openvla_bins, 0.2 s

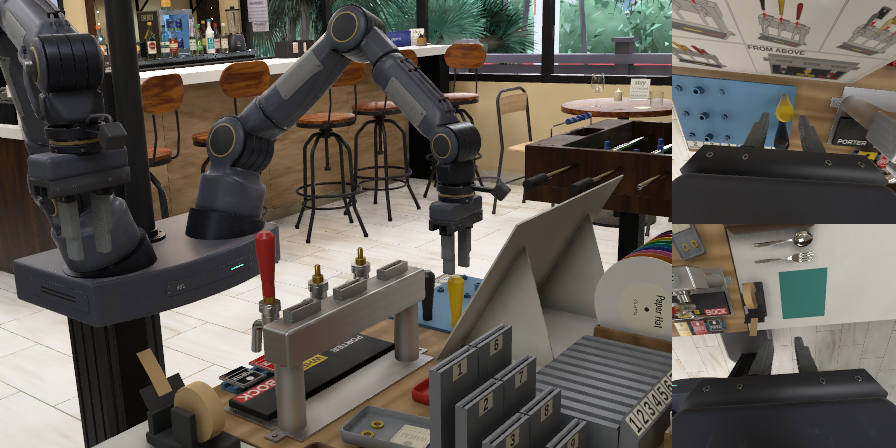R -306 28 1005, 4 97 25, -64 22 -74, 30. L 220 74 1479, 4 97 26, -63 22 -74, 41. Base. Camera 579, -4 -97 -25

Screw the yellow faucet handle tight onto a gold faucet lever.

128 128 128 128 128 128 69 128 138 130 128 128 128 96 128 128 128
